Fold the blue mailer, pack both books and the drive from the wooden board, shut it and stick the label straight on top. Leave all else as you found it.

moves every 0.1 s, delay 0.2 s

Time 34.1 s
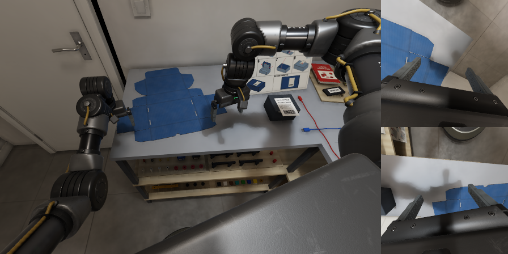C554 R536633362500600500407500463110e593552349 L426651359500600500407500463110e432616284

hold
B505500496
B517500487
B533499474
R500502504 L500503504 B546499464
B555498457
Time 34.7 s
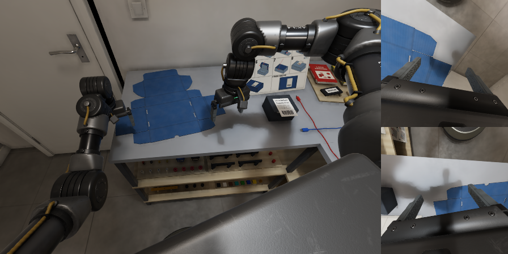C553 R536632363500600501407500463110e592552350 L425650360500600501407500463110e431616284

R501502503 B558498455
L501499500 B555498456
B547498464
B532499475
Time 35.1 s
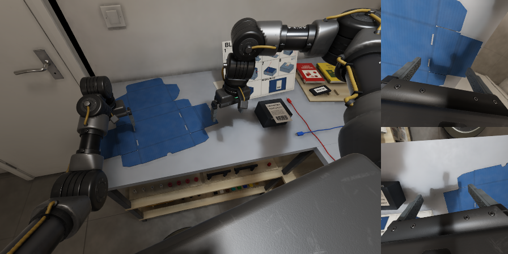C554 R537633362500600500407500463110e592552347 L426651359500600500407500463110e432616280

R500498497 L500498497 B516500488
R499498497 L499498496
hold
hold
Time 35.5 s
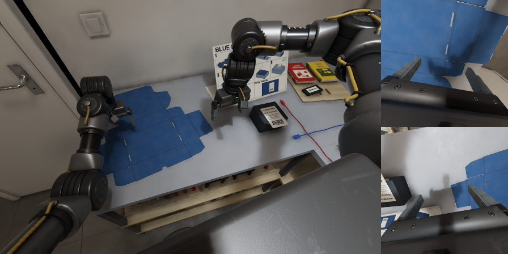C554 R536634361500600499407500463110e593552347 L426651359500600499407500463110e432616283

hold
hold
hold
hold
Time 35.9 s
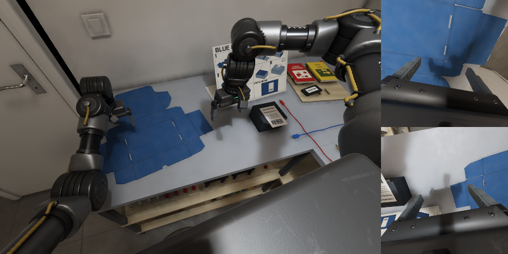C554 R536633362500600500407500463110e593552350 L426651359500600500407500463110e432616285

hold
hold
hold
hold
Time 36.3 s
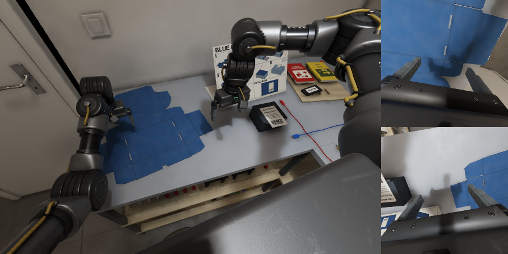C554 R536633362500600500407500463110e593552350 L426651359500600500407500463110e432616285

L499499500500500501500
L496498501502501503500
L491496504504502507500
L488495506506503512500
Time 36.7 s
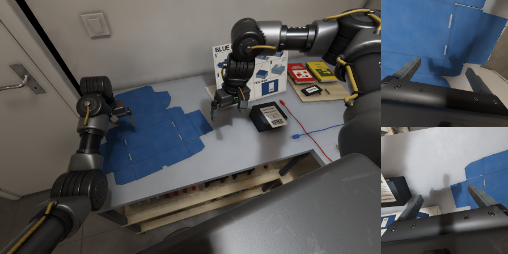C554 R536633362500600500407500463110e593552349 L425651359499600500407499463110e432616284

L486492509507504516500
L485491510509506518500
L486488517513512519500
L490486525516521519500
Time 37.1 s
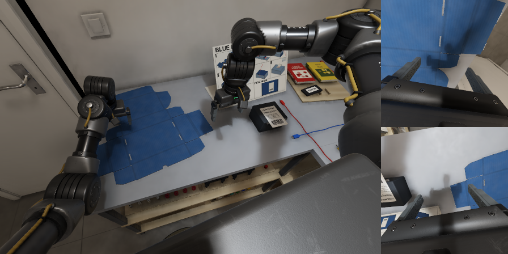C554 R536633362500600500407500463110e593552349 L421648362482598508407486467110e427617283

L497484531517529518500e478499495
L506485530516535516500e476497496
L515486524515539515500e471496494
L523491513512542514500e466495491
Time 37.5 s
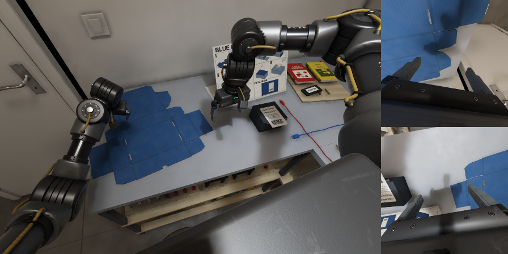C554 R536633362500600500407500463110e593552349 L418643372465587536406467489110e419617281

L527498498507543512500e462493490
L521495484506537511500e455487488
L508486474508527508500e446480485
L500483465508520506500e441474481
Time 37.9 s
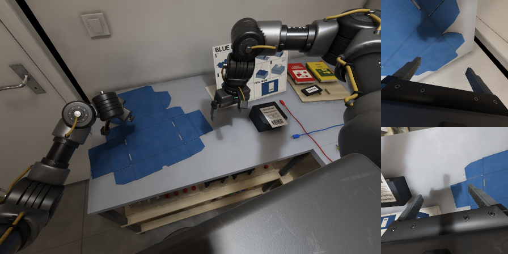C554 R536633362500600500407500463110e593552349 L427640375479574564421448533110e406615278

L497491454505517504500e441471477
L497503444500515502500e447471475
L494512436495513501500e452471473
L492517433492511500500e458472473
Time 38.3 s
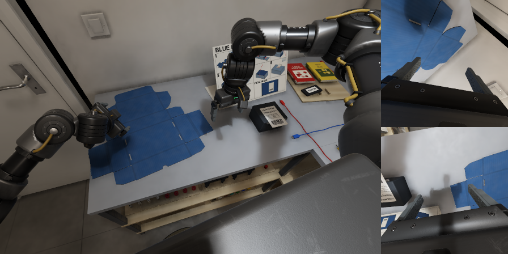C554 R536633362500600500407500463110e593552349 L427636360492566575437438547110e384606271

L490519433490509499500e463473472
L489519436489507499500e470476475
L489515443489505499500e477479479
L491513452490503499500e482484483
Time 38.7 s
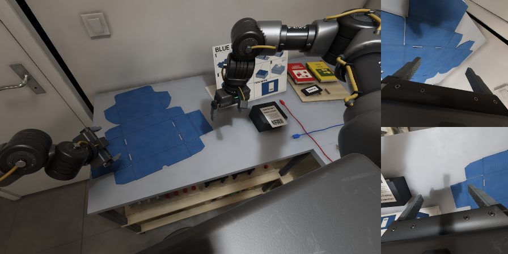C554 R536633362500600500407500463110e593552349 L424643334502573568445444562110e367596260

L493509464492502499500e487488487
L496505478e492492492
L498502490e496495496
L500501498499500500500e499498500
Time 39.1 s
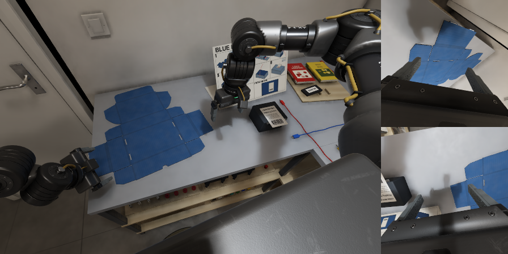C554 R536633362500600500407500463110e593552349 L421647316505581559447452570110e359590253

Le500499502
hold
L500499500
R493502503500493501460 L508500498498500500460
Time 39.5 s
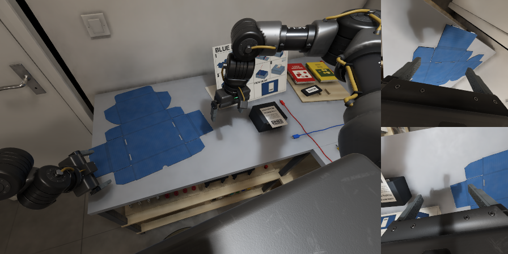C554 R536633362500600500407500463110e593552349 L420648315505581558447453571110e358588252

R476507511499474502460e475483508 L527502495492502500460e520483546
R459513519499457504460e458475512 L543503493486503500460e536464574
R449514524500449507467e452482512 L550503493483503502460e549451586
R444516521500448510500e457500510 L549504491482502502460e558448577
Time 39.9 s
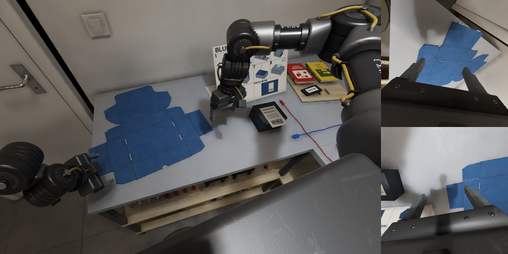C554 R531635365498600499417498444086e590551351 L427648314506585553448458574084e361587259

R439514516500450514500e461512508 L550503490482502502460e562451564
R434513510501452517500e462518506 L551502488482502502460e564454554
R431512506502456520500e465519504 L550503488483503502466e563463543
R431514503503461520500 L550503489483503501500e561472532
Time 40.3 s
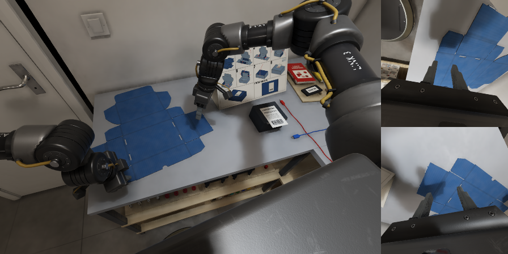C554 R508641372486599493472490404060e572548354 L446650310506595532452475584027e381568288

R434517500503468518500 L551502490482503501500e557484525
R437522496502476515500 L550502490482502501500
R442529492502483512500 L545506490484502501500
R445530491502488510500 L535509493487502501500
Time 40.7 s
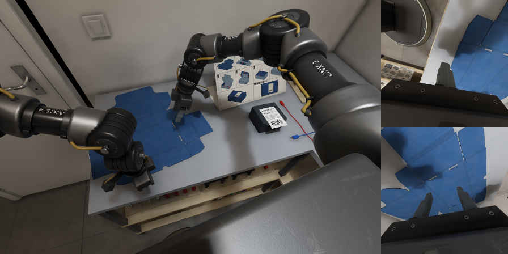C554 R482647373468594485524492403060e557555355 L466652306504600509455494589000e406557302

R449534490502490509500 L521517497
R457536491501492507500 L510524500497501500500
R474538495501496504500 L502528502
R489535498 L499525503
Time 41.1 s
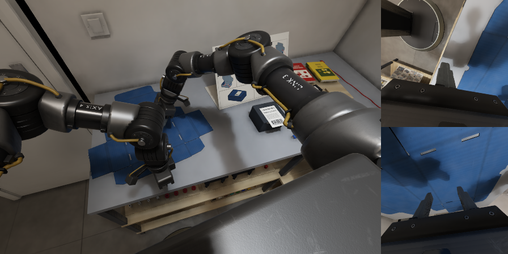C554 R461658370459589480541499409060e539566353 L478656304502600494457507590000e421560306

R499529499 L499515502
R500520499
hold
hold
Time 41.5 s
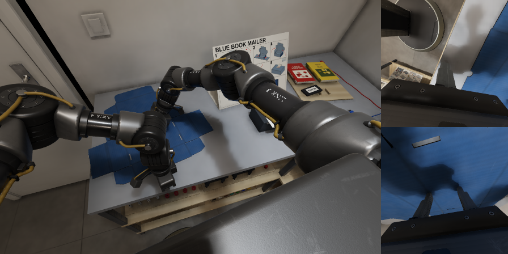C554 R457669370457588480543500410060e530577349 L478664305503600494457507590000e422568305

hold
hold
hold
hold
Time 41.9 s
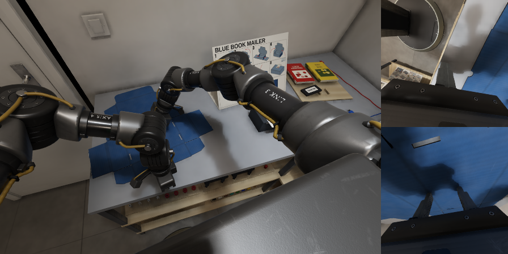C554 R456669371457588480543500410060e530577349 L478664305503600494457507590000e422568306

hold
L498500504
hold
hold
hold
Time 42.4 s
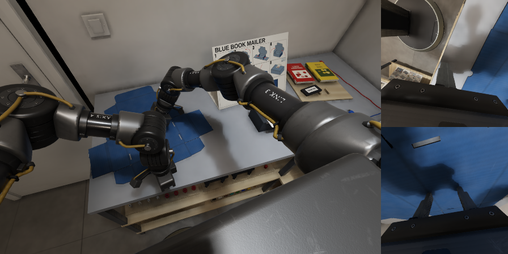C554 R456669371457588480543500410060e529577349 L478664306503600494457507590000e422568306

R501510498
R501506496
R502505494
R505505490
R510505483
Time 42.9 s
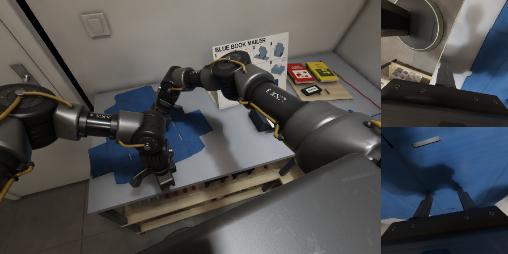C554 R457669370457588480543500410060e530577349 L478664305503600494457507590000e422568305

R515506477e523499507
R518505476
R519505475
R517505478
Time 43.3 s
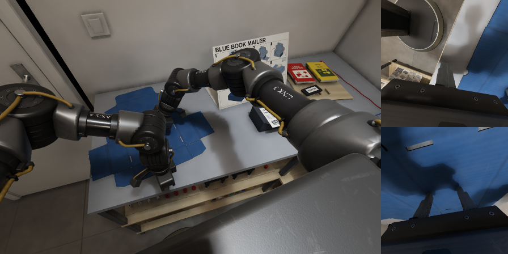C554 R460669364457588480543501410059e536576351 L478664305503600494457507590000e422568305

R514506482
R509509488
R504511494
R503512495
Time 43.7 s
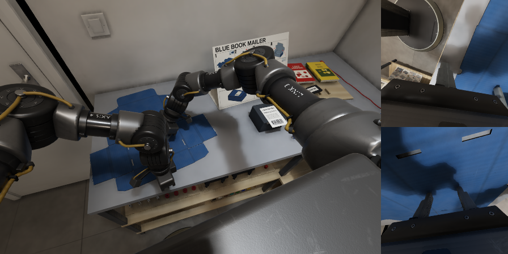C554 R465669357457588480543501410059e545575352 L478664305503600494457507590000e422568305

hold
hold
R502504498 L496501504
R499498501 L492500507
R491495510 L489500510
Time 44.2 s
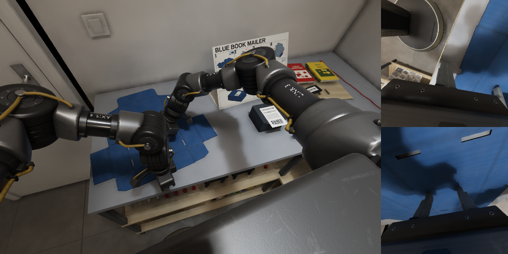C554 R465669358457588480543501409059e546576353 L478664305503600494457507590000e422568306

R483493517500501500500 L489499510500501499500
R485498513 L489500509
R493506505 L489500508
R500512500 L494500505
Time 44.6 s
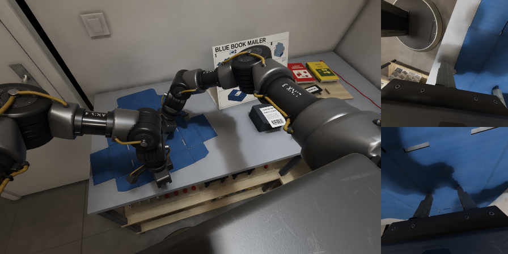C554 R462667360457588480543500410060e542575352 L475664308503600494458507590000e419567305

R502513500
R502512500
hold
hold
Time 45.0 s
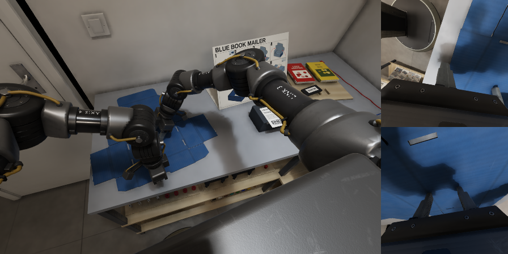C554 R460669362457588480542500409060e539576351 L472664311504600494458507591000e416567305

hold
hold
hold
R502513500 L500511502e503505500
